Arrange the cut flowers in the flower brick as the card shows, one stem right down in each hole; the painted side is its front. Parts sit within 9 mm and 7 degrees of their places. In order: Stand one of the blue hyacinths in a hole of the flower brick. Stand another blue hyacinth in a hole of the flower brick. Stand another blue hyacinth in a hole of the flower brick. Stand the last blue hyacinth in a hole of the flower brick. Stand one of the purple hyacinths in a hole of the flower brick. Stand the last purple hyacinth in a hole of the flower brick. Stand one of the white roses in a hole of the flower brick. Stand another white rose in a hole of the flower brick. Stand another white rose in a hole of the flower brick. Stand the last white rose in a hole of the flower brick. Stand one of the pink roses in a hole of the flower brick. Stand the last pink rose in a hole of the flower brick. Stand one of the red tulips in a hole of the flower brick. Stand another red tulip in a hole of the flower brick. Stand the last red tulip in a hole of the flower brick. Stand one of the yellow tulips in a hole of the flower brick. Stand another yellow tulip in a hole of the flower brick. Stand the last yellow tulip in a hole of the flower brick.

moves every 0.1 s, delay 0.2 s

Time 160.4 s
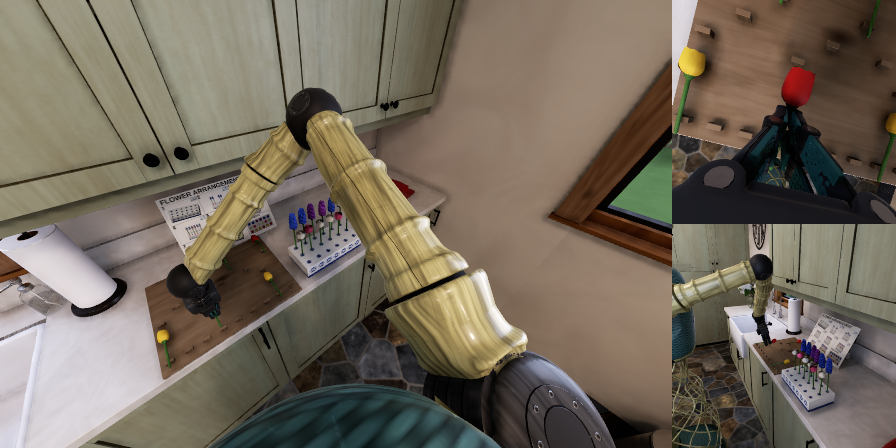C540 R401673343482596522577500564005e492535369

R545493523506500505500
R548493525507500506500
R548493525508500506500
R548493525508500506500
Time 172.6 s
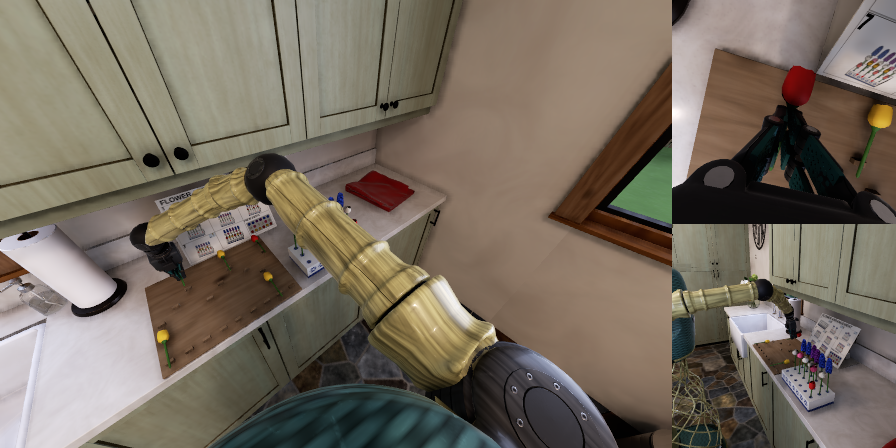C540 R349674380483597520577500564005e465561360

hold
hold
hold
R507499500501500501500
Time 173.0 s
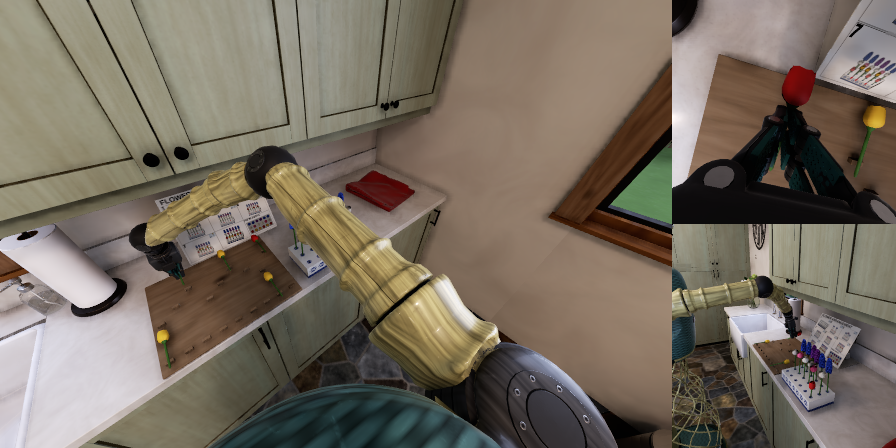C540 R349674380483596520577500564005e465561360

R515497501503500503500
R529494503506500505500
R542492503508500506500
R549491504509500507500
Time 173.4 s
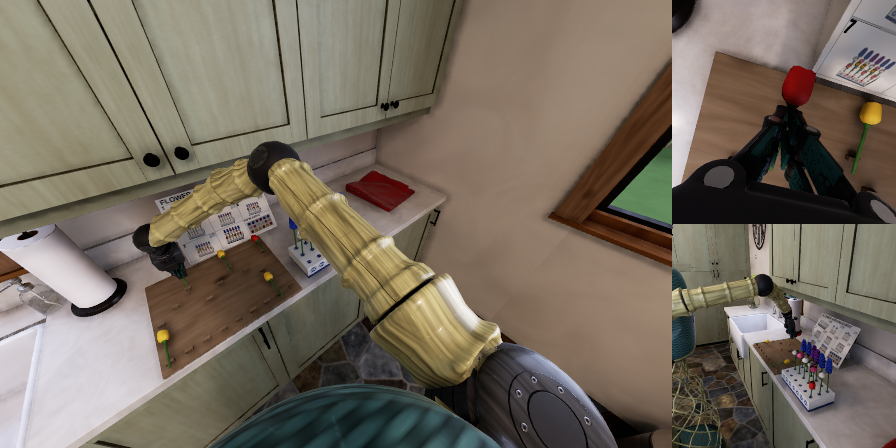C540 R354674381480595524577500564005e470554362

R552491503509500507500
R553492503509500507500
R553493503509500507500
R553494503510500508500
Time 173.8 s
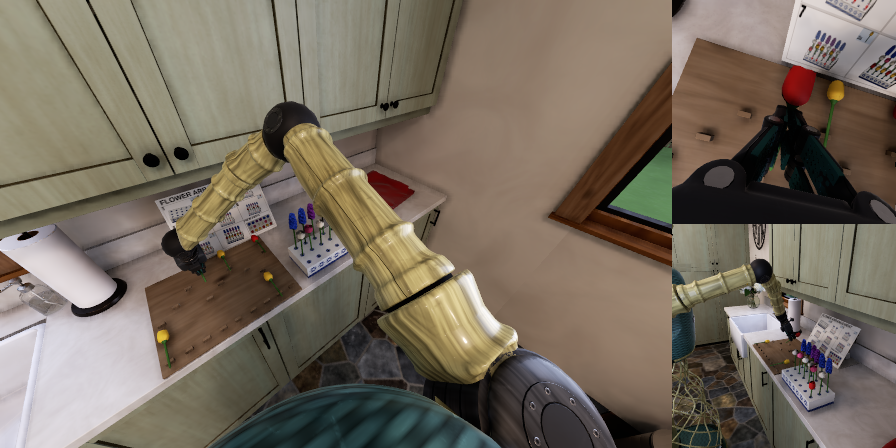C540 R376670382469588537577500564005e483534364

R554494504510500508500
R553493503510500508500
R552493503510500508500
R552494502510500508500
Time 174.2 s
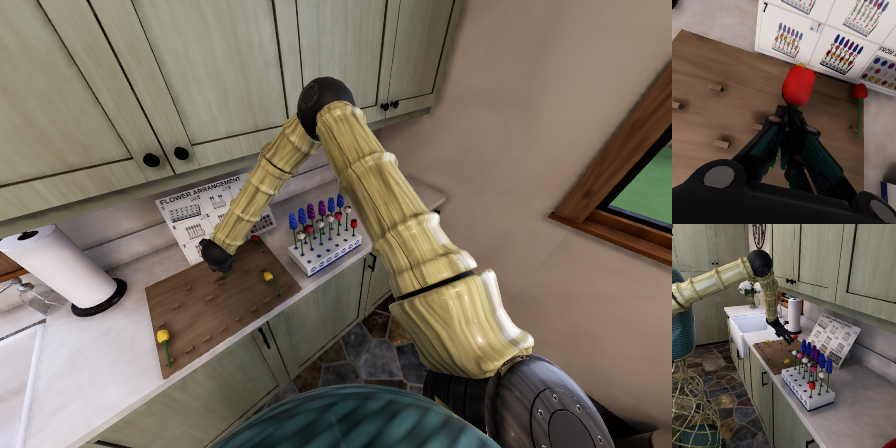C540 R399667384459577549576500564005e505532373

R552495502510500508500
R552495503510501508500
R553495504511501508500e556519513
R554495504511500508500e556519509
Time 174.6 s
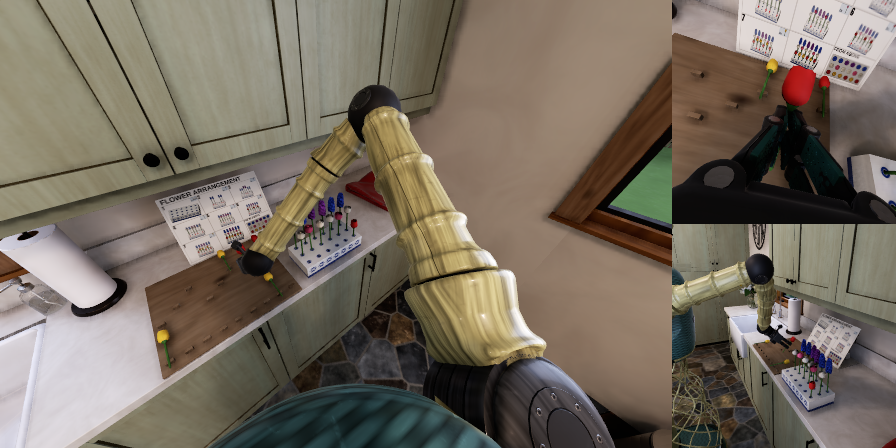C540 R422664384450564559576500565005e530539381

R553496503511500508500e558520507
R553497505511501508500e557522504
R554497508511501508500e559522500
R554497511510500508500e562522495
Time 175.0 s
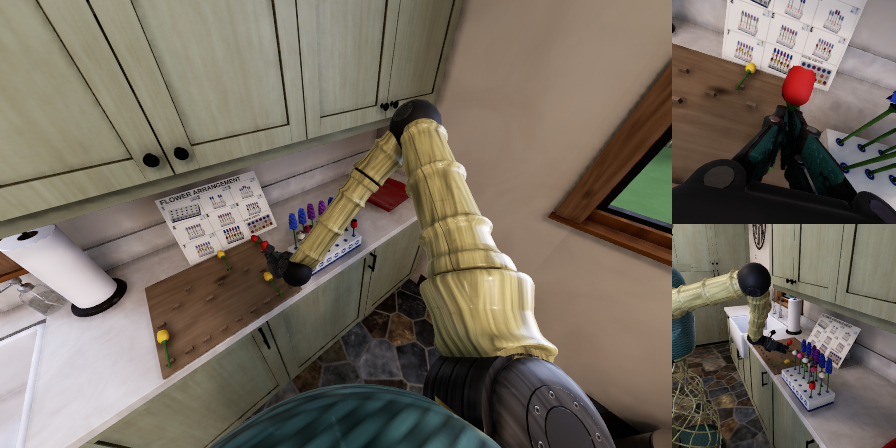C540 R446661386443547567576500565005e555547384

R553498513510500508500e563521492
R552498517511501508500e561519489
R550498523511501508500e559518485
R544499531509500507500
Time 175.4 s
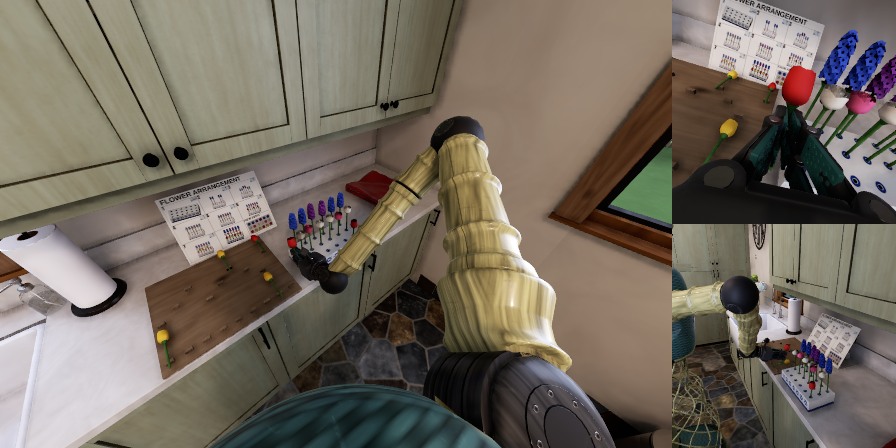C540 R468660390438530573576501565005e582555381

R540501538508500506500
R537502542508501505500
R534503541508501505500e529511487
R530504536507500505500e521510490
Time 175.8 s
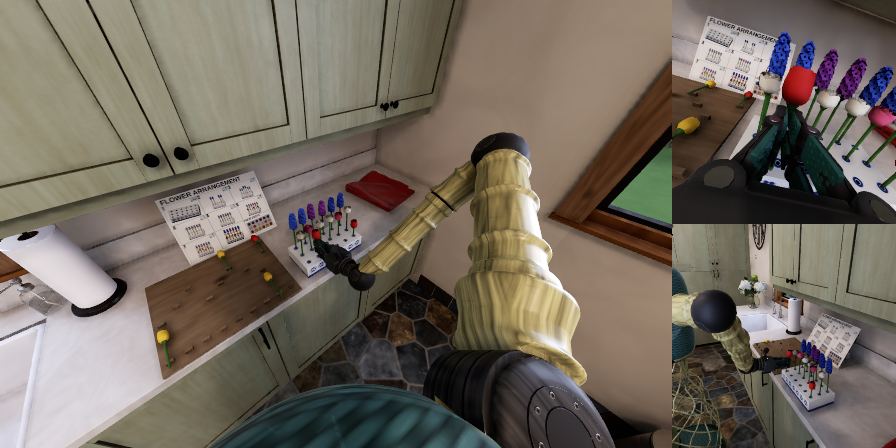C540 R487659404436513576576501565005e604561373

R525504530505500504500
R518503521503501503500
R511502513502501502500
hold
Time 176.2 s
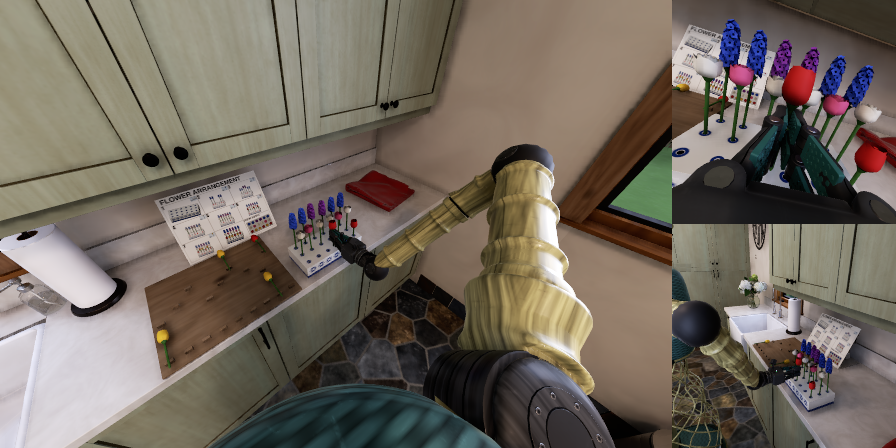C540 R499661419435502576576500565005e611565369

R500500501
hold
R500499499
R500500499
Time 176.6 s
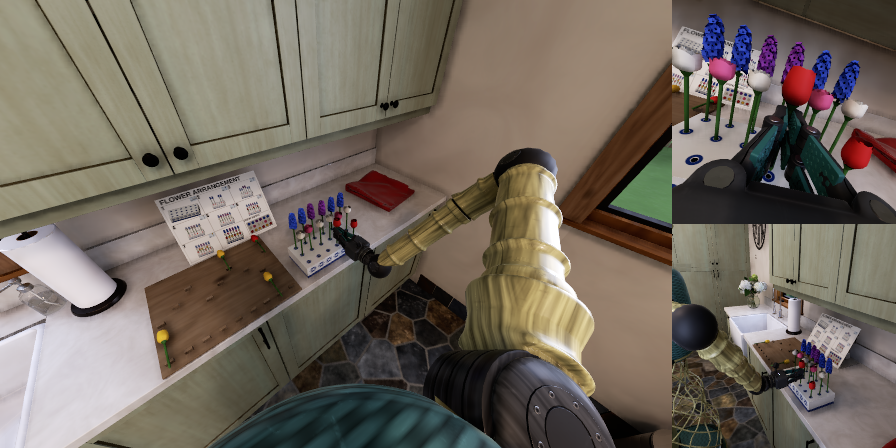C540 R501661421436500577577501564005e612566369

R500503500501500500500
R499506500
R499509500
R499511500
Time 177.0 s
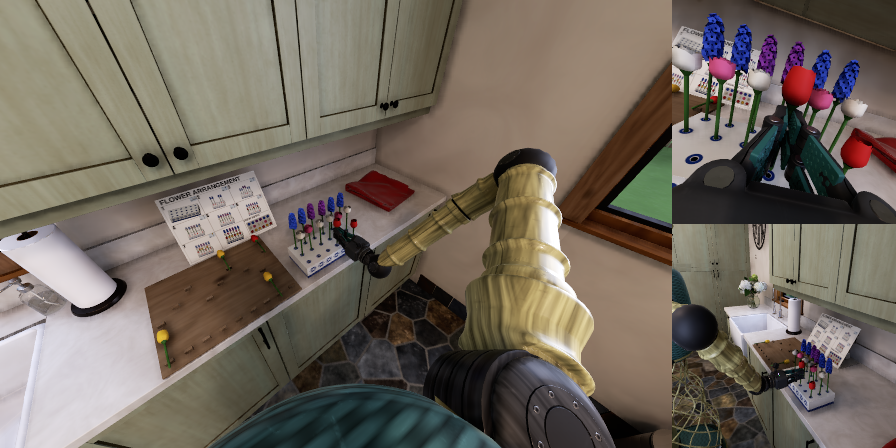C540 R502662421436500577577500564005e611567370

R500515499
R499518499
R499518500
R500515500
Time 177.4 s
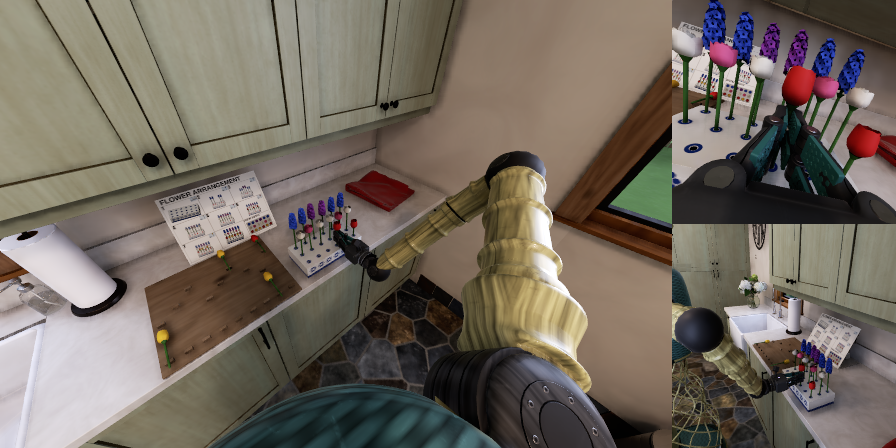C540 R502668421436500577577500564005e607570373

R500508500
hold
hold
hold
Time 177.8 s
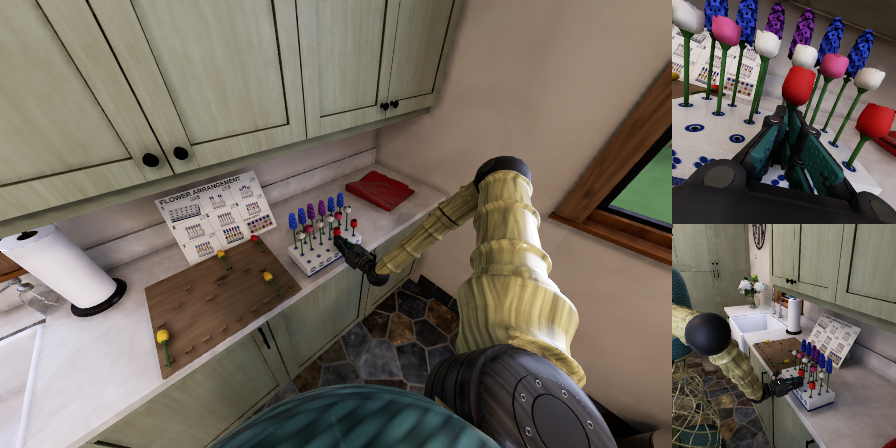C540 R502673421436500577577500564005e604572374

R499500500500500500526
hold
hold
hold
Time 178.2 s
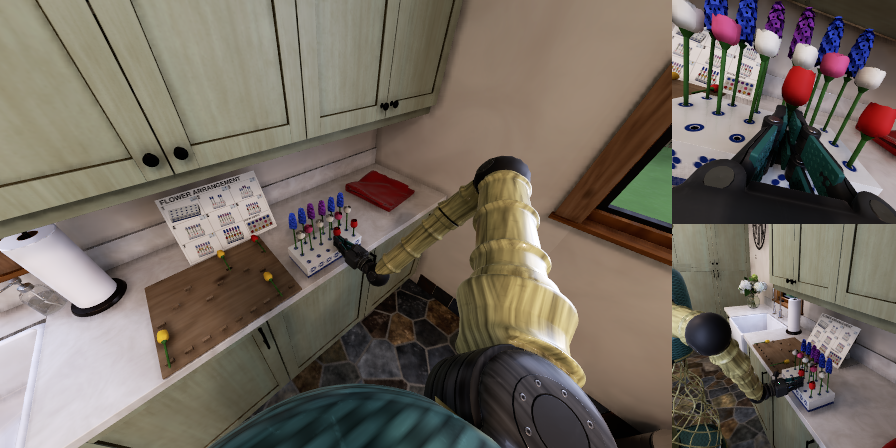C540 R501673421436500577577500564022e604572374

R500499499
hold
R502499496
R506500491
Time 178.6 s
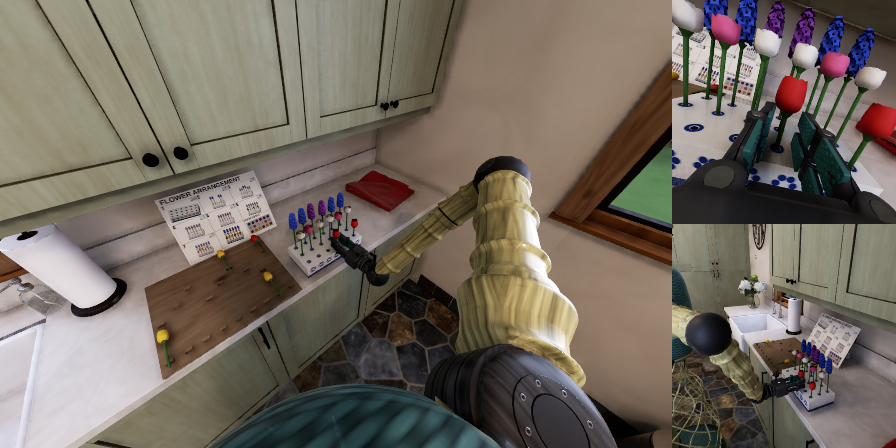C540 R502673421436500577577500564032e604572374

R509499480498500498500
R510497466496500496500
R500494458493500494500e514486491
R483492457489500491500
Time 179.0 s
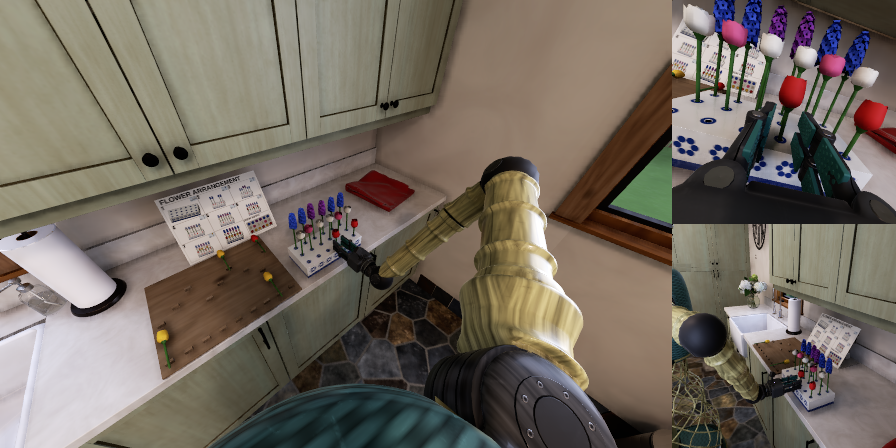C540 R505673413436504577577500564032e610571370

R466492462486500488504
R456493467485500488500
R452493471486500488504e447464521
R452493474486500488500e436461520
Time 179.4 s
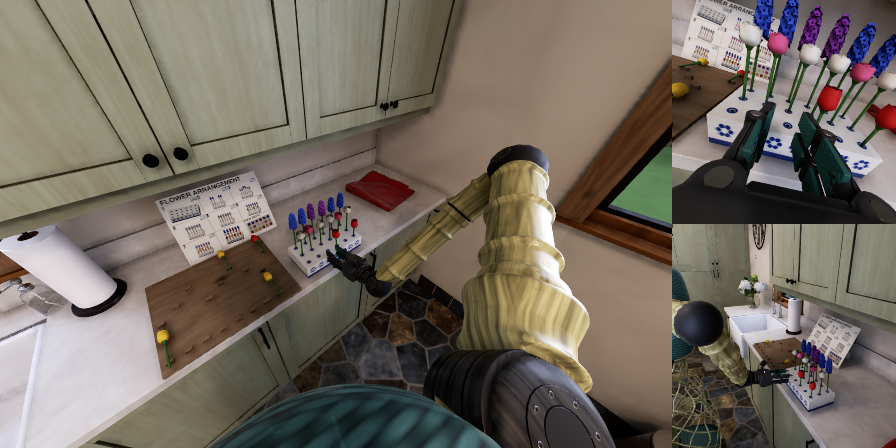C540 R491670395439531573577501564037e604561373

R452495480485500488503e432459515
R451496487485500488500e429456510
R451498496485500487500
R453500505485500487500
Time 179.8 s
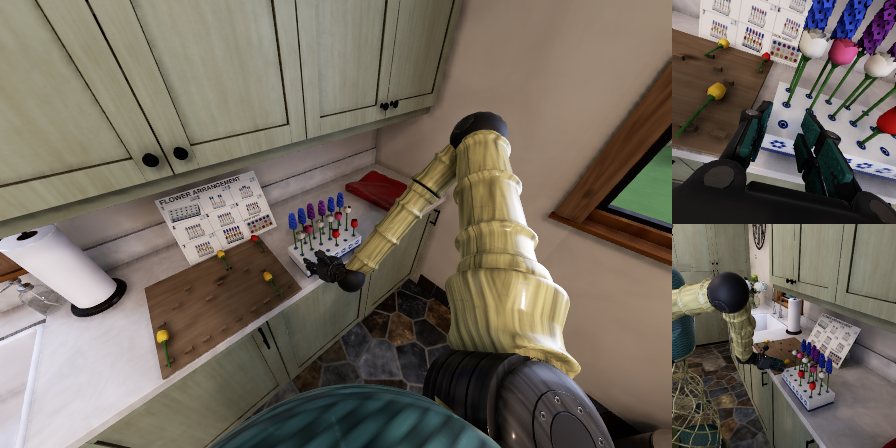C540 R473668387446554565577500564040e574544380

R456501511485500487500
R458501517485500488500
R462503521486500489500e437468484
R466504523488500490500e447479486
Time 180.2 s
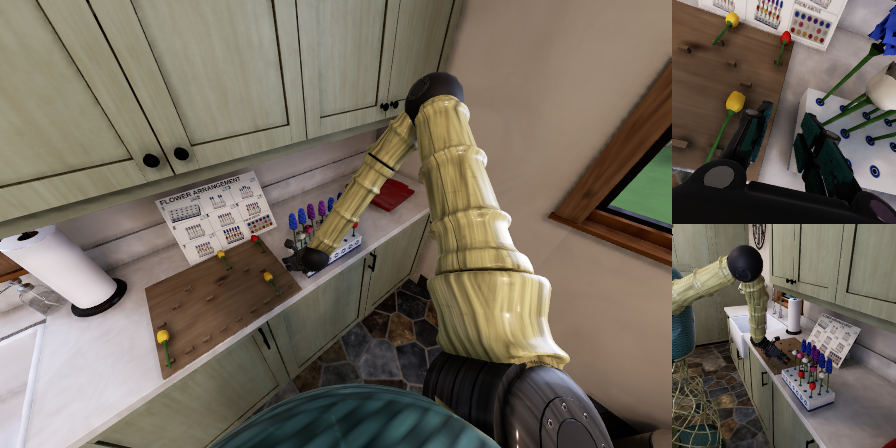C540 R453670392458575551577500564040e544526377

R470503523489500491500e451485486
R477502519491500493500e457488487
R485501513494500495500e466491489
R489501509496500496500e470492489
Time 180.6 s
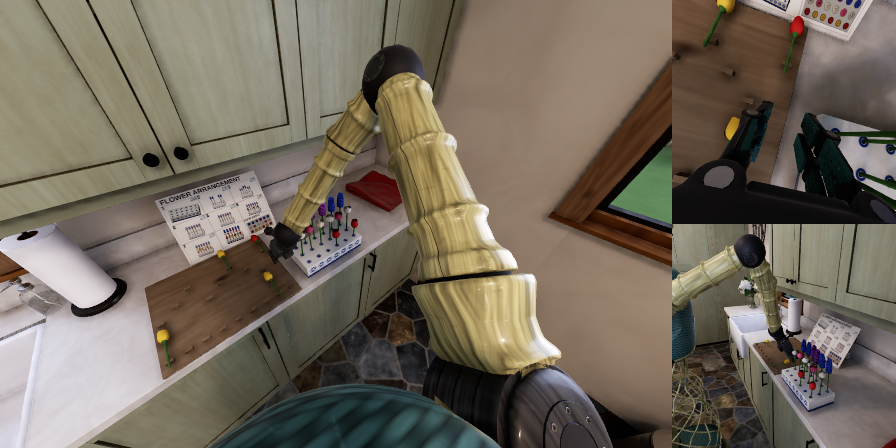C540 R440671401469588537577500564040e523519371

R491502509496501497500e468493487
R490502510496501497500e464493484
R490502510496500496500e461493482
R489501511497500496500e467497486
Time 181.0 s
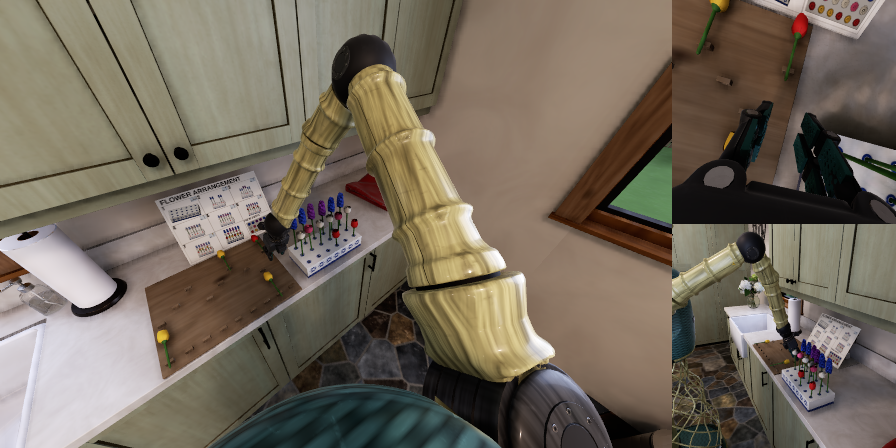C540 R435672406473591531577501564040e508516365

R488500512497500497500e488506500
R488502512496500497500e511516514
R490504512495500496500e521523521
R490503512495500496500e522525521
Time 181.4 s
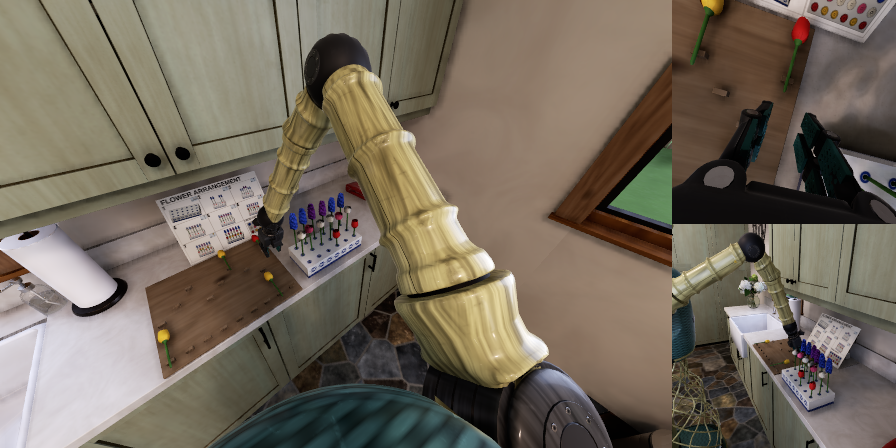C540 R431673411478594526577500564040e503519366

R488502511496500497500e517525519
R482503516494500495500e511535520
R473505526491500492500
R469508532489500491500e492559519
